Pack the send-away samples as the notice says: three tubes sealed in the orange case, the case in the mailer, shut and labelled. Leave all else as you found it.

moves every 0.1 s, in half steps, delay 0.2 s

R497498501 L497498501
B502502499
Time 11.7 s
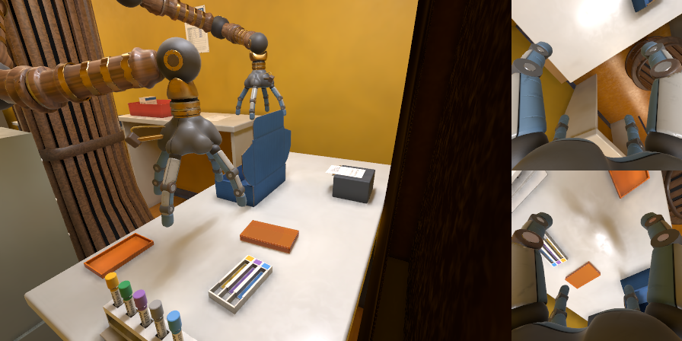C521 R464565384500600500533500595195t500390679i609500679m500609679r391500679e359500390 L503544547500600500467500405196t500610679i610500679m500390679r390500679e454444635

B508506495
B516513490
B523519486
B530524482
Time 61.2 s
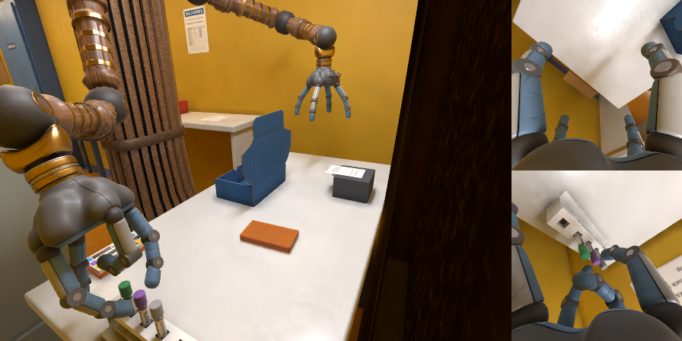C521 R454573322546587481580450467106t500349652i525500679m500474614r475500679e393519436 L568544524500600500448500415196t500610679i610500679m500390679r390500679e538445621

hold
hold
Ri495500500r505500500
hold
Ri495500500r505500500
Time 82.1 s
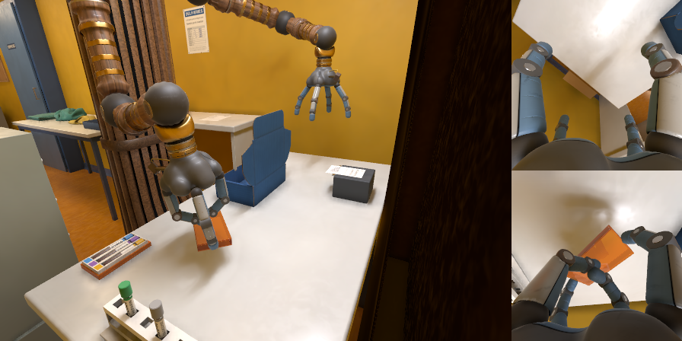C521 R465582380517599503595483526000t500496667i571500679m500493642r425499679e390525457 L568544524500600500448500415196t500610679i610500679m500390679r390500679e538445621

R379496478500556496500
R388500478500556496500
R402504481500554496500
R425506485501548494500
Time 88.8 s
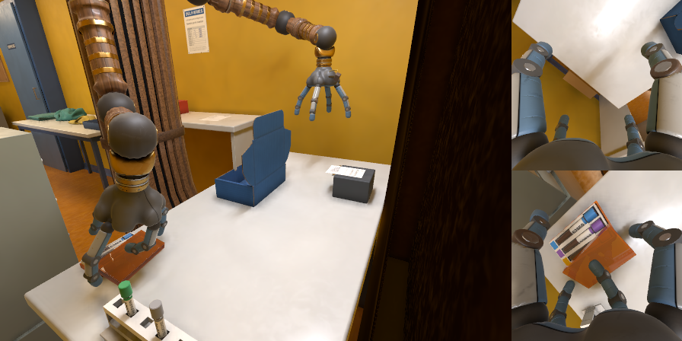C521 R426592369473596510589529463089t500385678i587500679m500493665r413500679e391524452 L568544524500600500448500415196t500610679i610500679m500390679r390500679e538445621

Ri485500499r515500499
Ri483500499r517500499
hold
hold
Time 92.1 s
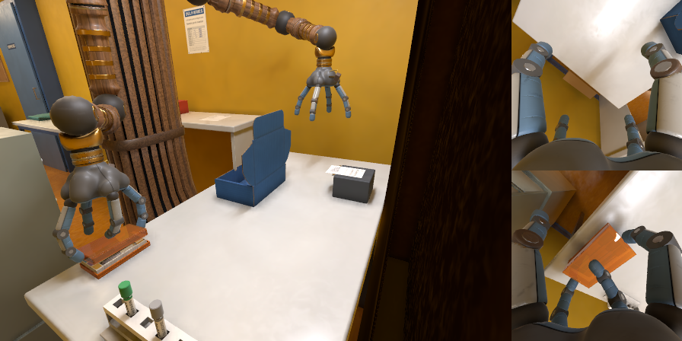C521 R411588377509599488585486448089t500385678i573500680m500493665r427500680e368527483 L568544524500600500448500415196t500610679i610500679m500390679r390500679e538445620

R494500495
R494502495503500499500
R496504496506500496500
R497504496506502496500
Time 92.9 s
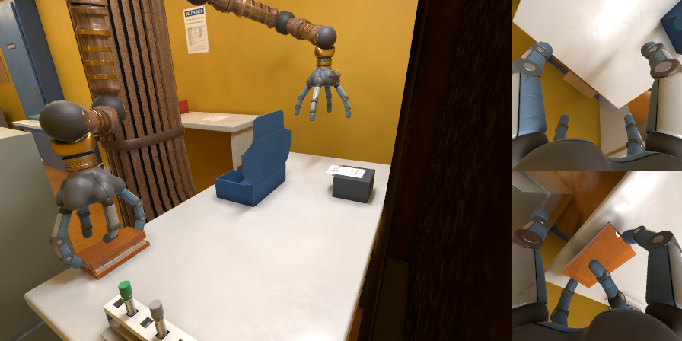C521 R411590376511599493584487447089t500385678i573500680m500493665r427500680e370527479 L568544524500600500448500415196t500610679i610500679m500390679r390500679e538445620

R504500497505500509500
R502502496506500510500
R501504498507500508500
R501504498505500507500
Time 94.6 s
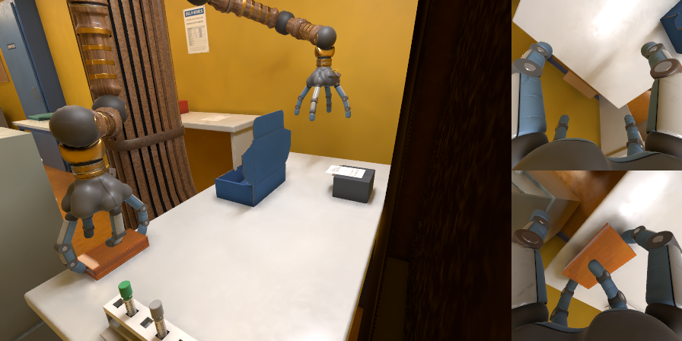C521 R412592375502600499585497447087t500385678i572500679m500492663r426500679e374527473 L568544525500600500448500415196t500610679i610500679m500390679r390500679e538445620

R495536506
R493538505m500504505
R492536507
R492530507m500508508
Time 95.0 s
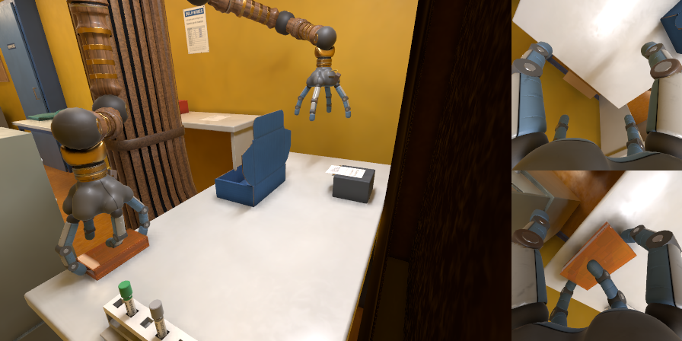C521 R413594375502600499585498447084t500385678i572498679m500488658r426498679e374527472 L568544525500600500448500415196t500610679i610500679m500390679r390500679e538445620

R492514507m500513511
R493500505
R496498504m500513511
hold
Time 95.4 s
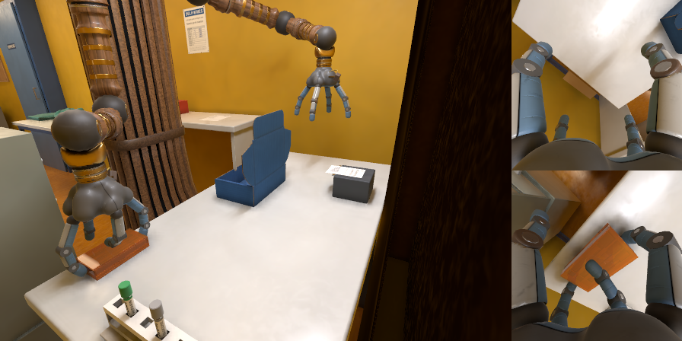C521 R412594375502600499585498447083t500385678i572501680m500487657r426501679e374527473 L568544524500600500448500415196t500610679i610500679m500390679r390500679e538445620

hold
hold
hold
hold
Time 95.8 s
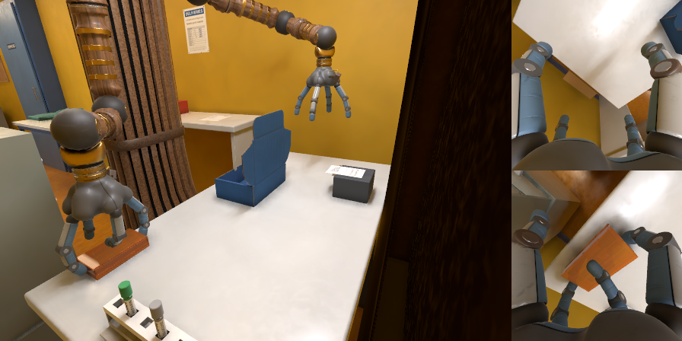C521 R412594375502600499585498447084t500385678i573501680m500489658r426502680e374527473 L568544524500600500448500415196t500610679i610500679m500390679r390500679e538445620

hold
hold
Rm500495494
Rm500491489
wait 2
Ri484500499
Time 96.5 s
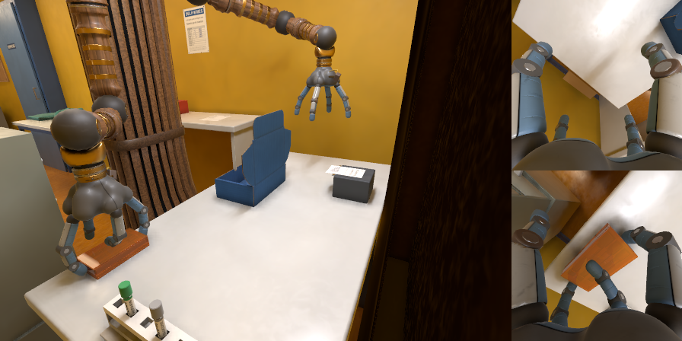C521 R412594376502600499585498447081t500385678i573500680m500485654r426501680e374527473 L568544524500600500448500415196t500610679i610500679m500390679r390500679e538445620

hold
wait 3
R498494499
R498488499
R498482499
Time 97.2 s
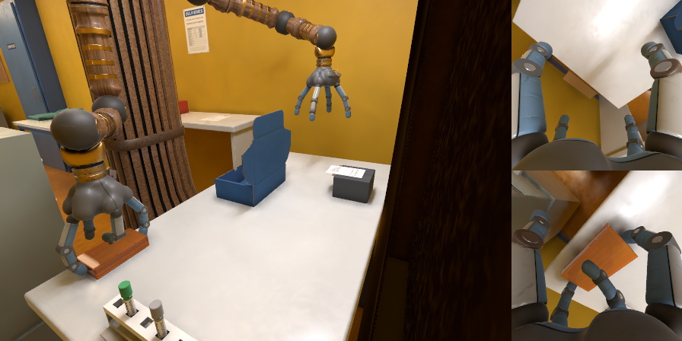C521 R412594376502600499585498447076t500385678i573500680m500480647r426501680e374527474 L568544524500600500448500415196t500610679i610500679m500390679r390500679e538445620

R497478501
R497476501
R498478499
R498484499
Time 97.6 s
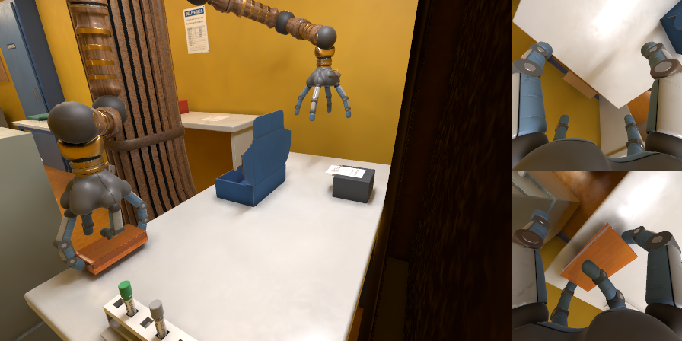C521 R412590376502600499585498447076t500385678i573500680m500480647r426500680e374527473 L568544524500600500448500415196t500610679i610500679m500390679r390500679e538445620

hold
hold
hold
hold
R502480505 L487496496495496506500t500494500i494500500m500506500r506500500
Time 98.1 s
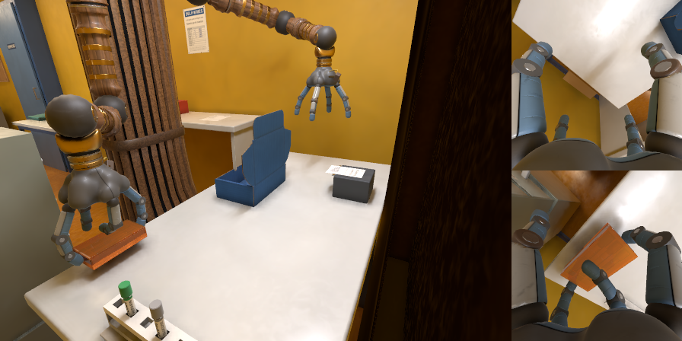C521 R412587376502600499585498447076t500385678i573500680m500480647r426500680e374527473 L568544524500600500448500415196t500610679i610500679m500390679r390500679e538445620

R510460516 L474496494488490516500t500489500i489500500m500511500r511500500
R528452538501500498500 L461496492481486524500t500489500i488500500m500512500r512500500
R546454561502498496500 L453492488478482531500t500491500i489500500m500511500r511500500
R560460578503498495500 L452482481471480537500t500494500i489500500m500511500r511500500
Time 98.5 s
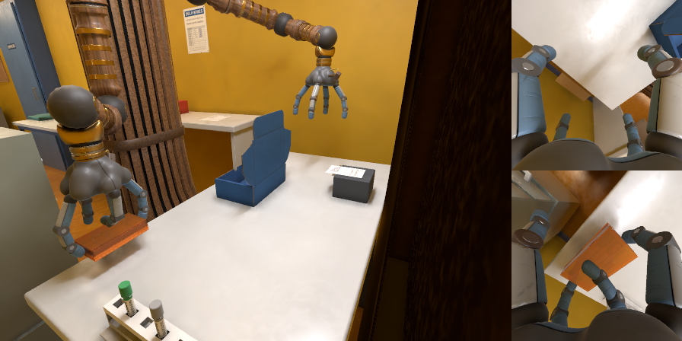C521 R414582378502600499584498447076t500385678i573500680m500480647r426500680e374527474 L564544523492599494452490413183t500601679i601500679m500399679r399500679e537446622

R570468588503500495500 L455472473465478539500t500495500i489500500m500511500r511500500
R576476591503500495500 L464460469462476537500t500494500i489500500m500511500r511500500
R577484592 L469452467460478536500t500493500i489500500m500511500r511500500e447570525
R579488593 L478444467458478535500t500492500i489500500m500511500r511500500e445572517
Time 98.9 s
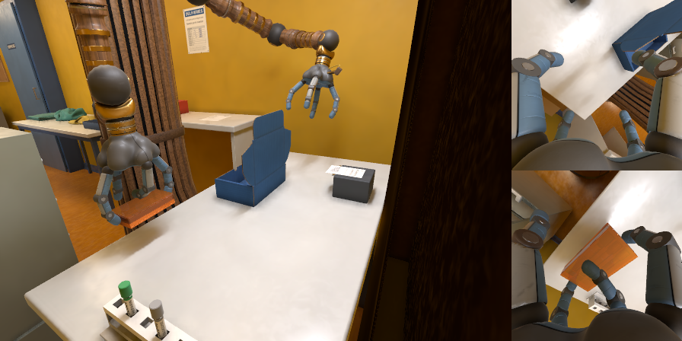C521 R428574396505600500585495447076t500385678i573500680m500480647r426500680e370527480 L553539517469590468473460412160t500592679i587500679m500413679r413500679e529457630

R580490591502498496500 L485436466456478534500t500492500i488500500m500512500r512500500e445570513
R580492591 L496430467455476532500t500491500i488500500m500512500r512500500e444570506
R580494591503500499500 L504426469455476529500t500491500i488500500m500512500r512500500
R583494590 L514422471454474526500t500491500i488500500m500512500r512500500
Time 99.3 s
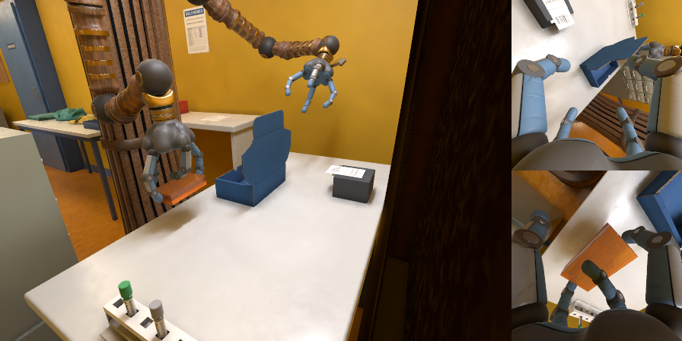C521 R446571417507600500585494448076t500385678i573500680m500480647r426500680e367526485 L549525509457564437501431428136t500582679i574500679m500426679r426500679e517471635

R584496588502498501500 L522420473454474526500t500491500i488500500m500512500r512500500
R584498588501498503500 L529418477453472524500t500490500i488500500m500512500r512500500
R584498588501500503500 L537420478453470524500t500488500i489500500m500511500r511500500
R583498585501500503500 L544424479455470524500t500488500i494500500m500506500r506500500
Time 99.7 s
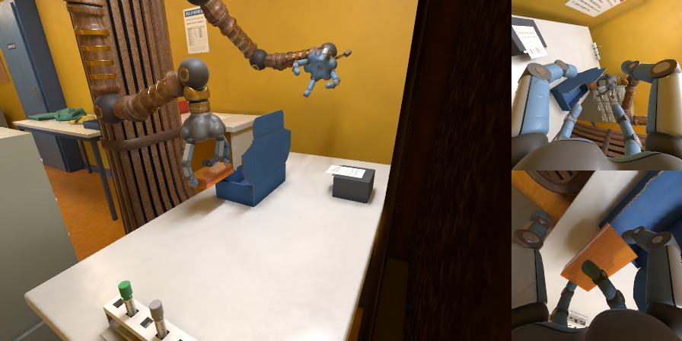C521 R465571437505600501585496448076t500385678i573500680m500480647r426500680e370526482 L554506502462530412528414458110t500571679i559500679m500441679r441500679e504486634

R580498582501498503500 L546428478457468524500t500488500i496500500m500504500r504500500
R570498570501498503500 L550436476458466526500t500499499i498500499r502500499
R558498558501500503500 L551444469459464529500t500493498i487500497m500513497r513500497
R542500541 L553456459464464532500t500497500i499500500m500501500r501500500
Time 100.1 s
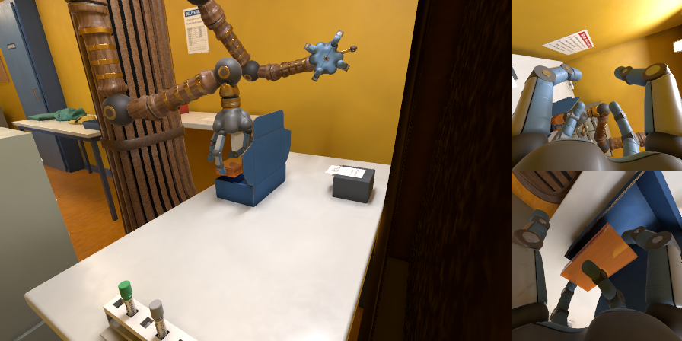C521 R483571456501600500585499448076t500385678i573500680m500480647r426500680e381527475 L566489498482494402549413497087t500556679i551500679m500449679r449500679e493500627

R526498524 L552466452468464533500
R511498510503498499500 L548480443471462537500t500497501
L545494435475462541500
L539506430479464543500
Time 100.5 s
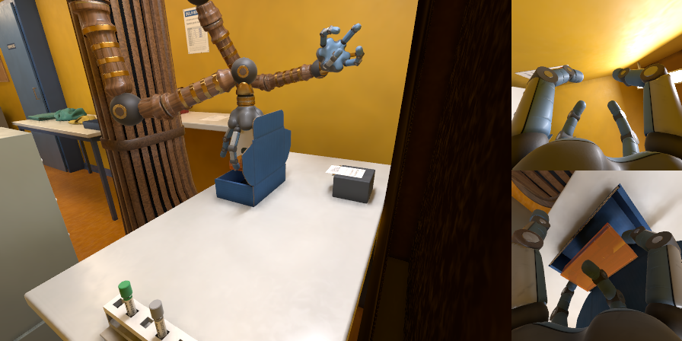C521 R491571464500600500585500448076t500385678i573500680m500480647r426500680e390526471 L580479489513468406565431532081t500553679i548500679m500452679r452500679e483511612

L533518429482466545500
L525532432486466547500
L519542438490466548500
L513552451493466550500
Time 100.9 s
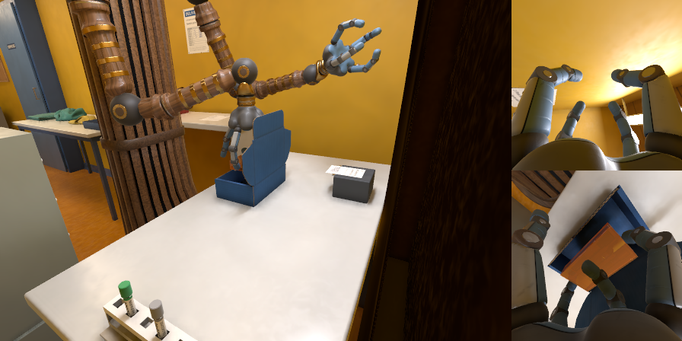C521 R491571464500600500586500448076t500385678i573500680m500480647r426500680e390526471 L590482475546465419571460558080t500550679i549500679m500451679r451500679e475519596

L510560462495466551500
L506570474498468550500
R497498501 L503578486499470551500e511500478
L503586499503472553500e517498484
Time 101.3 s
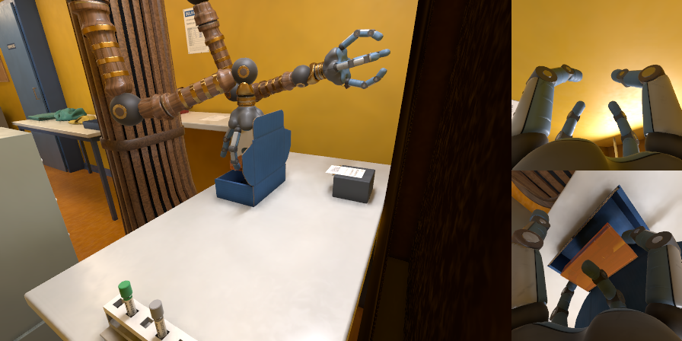C521 R491571464500600500586500448076t500385678i573500680m500480647r426500680e390526471 L596495466575483436564490576080t500550679i549500679m500451679r451500679e472522587

L500590509507474553500
L497594521511478554500
L493594528513480555500
L488592534516484554500
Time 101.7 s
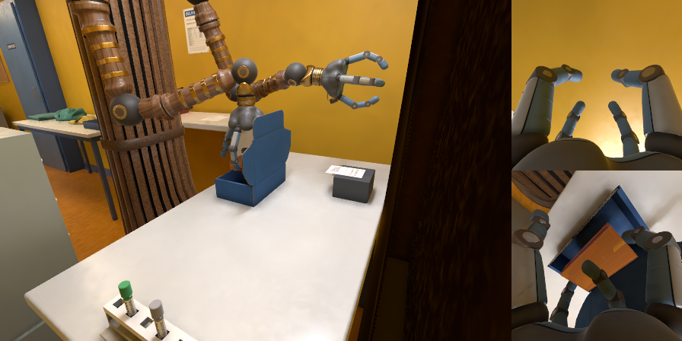C521 R491571464500600500586500448076t500385678i573500680m500480647r426500680e390526471 L597516468586517452547511588080t500550679i549500679m500451679r451500679e474522584

L482588536515488556500
L476578540516492557500
L468570542516498557500e561472512
L461556543516502557500
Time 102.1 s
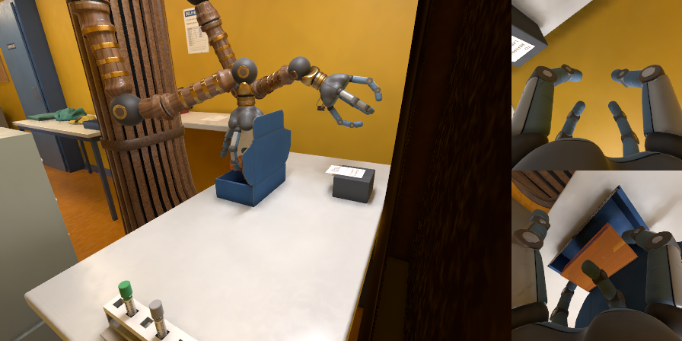C521 R491571464500600500586500448076t500385678i573500680m500480647r426500680e390526471 L594538476576555465530518594080t500550679i549500679m500451679r451500679e480519584

L456542545516506557500
L448524541514510558500
L446506542512514557500
L443488543508520555500
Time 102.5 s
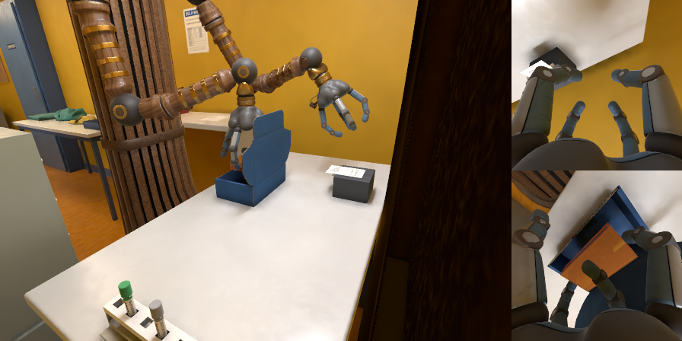C521 R491571464500600500586500448076t500385678i573500680m500480647r426500680e390526471 L584551485545585472525519595080t500550679i549500679m500451679r451500679e490514587

L441474542506522552500
L446462538504522546500
L455458532501520538500
L469466523500514527500e535474506
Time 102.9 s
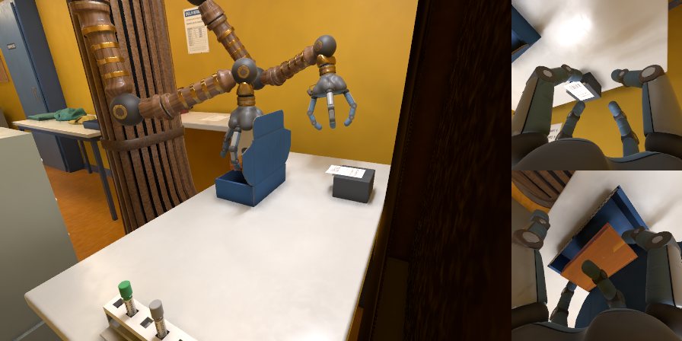C521 R491571464500600500586500448076t500385678i573500680m500480647r426500680e390526471 L570549494504596473529525592080t500550679i549500679m500451679r451500679e499509590

L480478513501510516500
L490488506500506509500
hold
hold
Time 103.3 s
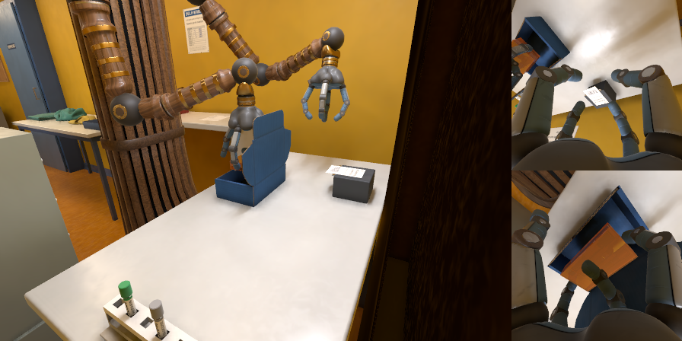C521 R491571464500600500586500448076t500385678i573500680m500480647r426500680e390526471 L563542499485595473534530589080t500550679i549500679m500451679r451500679e505504591

hold
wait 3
L496496500
hold
hold
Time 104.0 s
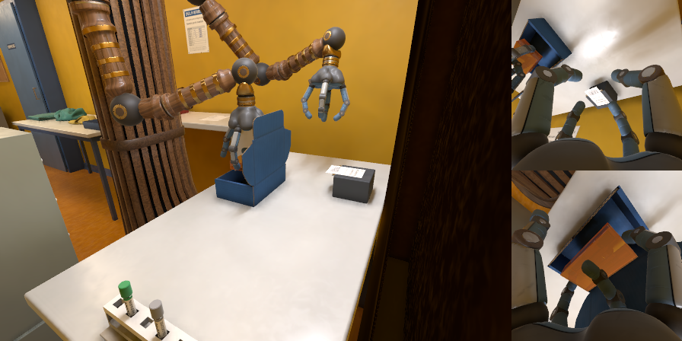C521 R491571464500600500586500448076t500385678i573500680m500480647r426500680e390526471 L563542499484595473534531589080t500550679i549500679m500451679r451500679e506504591

hold
R499516497
R499536497
R498554499
R498566499
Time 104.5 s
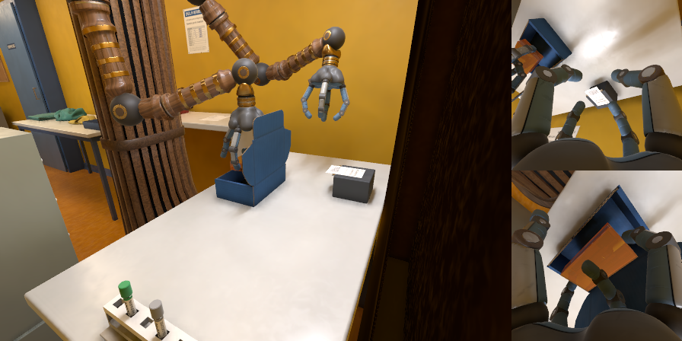C521 R492572464500600500586500448076t500385678i573500680m500480647r426500680e390526471 L563542499484595473534531589080t500550679i549500679m500451679r451500679e506504591

R496566498
R496556500
R497538501
R498524499
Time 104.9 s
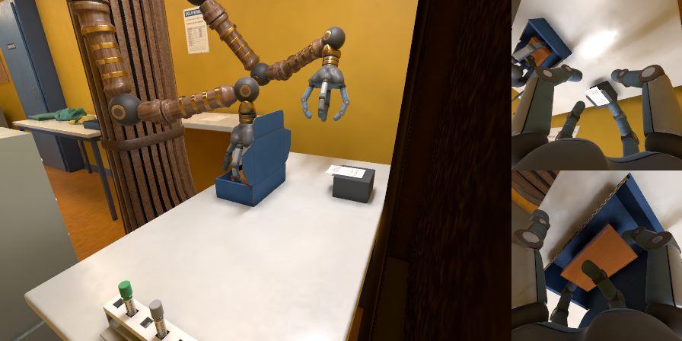C521 R492586464499600501586501448076t500385678i573500680m500480647r426500680e388527472 L563542499484595473534531589080t500550679i549500679m500451679r451500679e506504591

R498510499
hold
hold
hold
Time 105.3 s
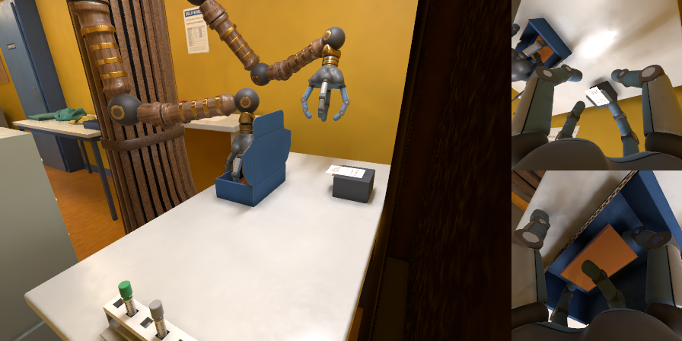C521 R492593464500600500586500448076t500385678i573500680m500480647r426500680e388527472 L563542499484595473534531589080t500550679i549500679m500451679r451500679e506504591

hold
Ri512500500r487500500
Ri517500499r483500499
Ri518500498r482500498
Ri506500499r494500499
Ri496500499r504500500
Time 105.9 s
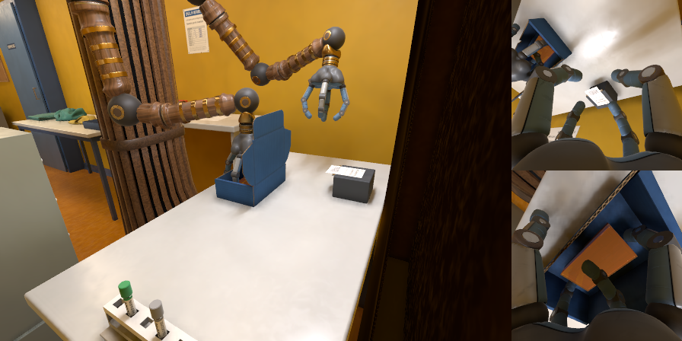C521 R492593464500600500586500448076t500385678i581500681m500480647r418500680e387527472 L563542499484595473534531589080t500550679i549500679m500451679r451500679e506504591

Ri491500500r510500500
Ri492500500
Ri498500500r503500500
Ri501500500
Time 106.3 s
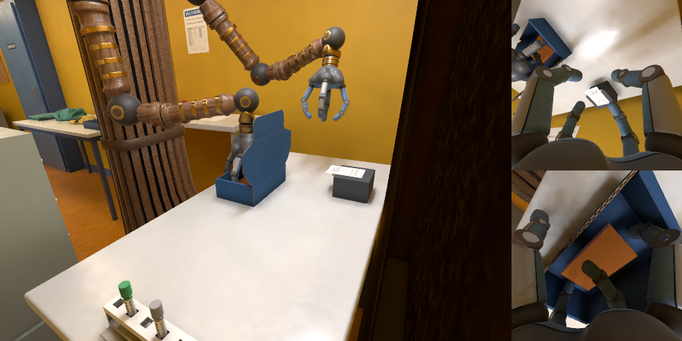C521 R492593464500600500586500448076t500385678i583500679m500480647r416500679e387527472 L563542499484595473534531589080t500550679i549500679m500451679r451500679e506504591

Ri502500500r498500500
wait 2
R492482503t500518502i495500500m500542526r505500500 L487510489
R486462506t500524502i489500500m500570532r511500500 L475524479
R479448510t500523500i489500500r512500500 L462540468
R475438514t500517499i489500500m500537509r512500500 L456552463
